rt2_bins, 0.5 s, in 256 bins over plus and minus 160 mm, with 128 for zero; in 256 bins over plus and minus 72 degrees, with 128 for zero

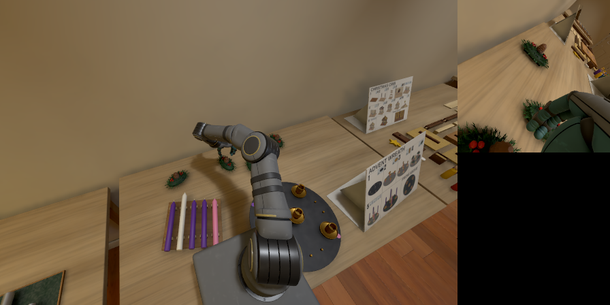R 568 -81 98, -1 0 -100, -8 -100 0, 40, tips 12 12 104, 17 65 105, 4 65 105. Base. Head -22 48. Camera 14 129 766, 62 -25 -74, -37 -93 0

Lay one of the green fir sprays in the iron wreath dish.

0 128 128 126 128 127 129 127 128 128 128 128 128 128 128 128 128 128 128 128 128 128
